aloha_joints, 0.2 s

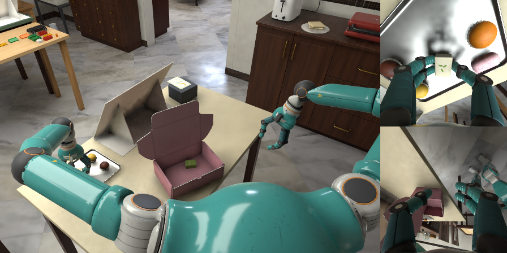R joints 115 81 -95 104 -61 61 13, 502 -202 162, 1 38 -93, -90 -40 -18, 44, tips 0 -31 145, 12 30 147, -12 30 147. L joints 86 83 -85 66 -75 68 102, 528 537 24, 0 1 -100, -19 98 1, 28, tips 0 22 145, 12 -23 146, -12 -22 146. Torso joints 416. Base. Camera -262 170 897, 76 -8 -64, -10 -100 1
[1.501, 1.446, -1.491, 1.155, -1.317, 1.184, 1.780, 0.22, 0.000, 0.022, 0.145, 0.012, -0.023, 0.146, -0.012, -0.022, 0.146, 2.005, 1.413, -1.651, 1.824, -1.064, 1.065, 0.235, 0.35, 0.000, -0.031, 0.145, 0.012, 0.030, 0.147, -0.012, 0.030, 0.147, 0.416, 0.000, 0.000, 0.000]

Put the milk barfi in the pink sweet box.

[1.535, 1.477, -1.480, 1.183, -1.322, 1.227, 1.790, 0.10, 0.000, 0.014, 0.142, 0.012, -0.016, 0.144, -0.012, -0.016, 0.144, 2.005, 1.415, -1.651, 1.826, -1.064, 1.064, 0.235, 0.35, 0.000, -0.030, 0.145, 0.012, 0.031, 0.147, -0.012, 0.030, 0.147, 0.416, 0.000, 0.000, 0.000]
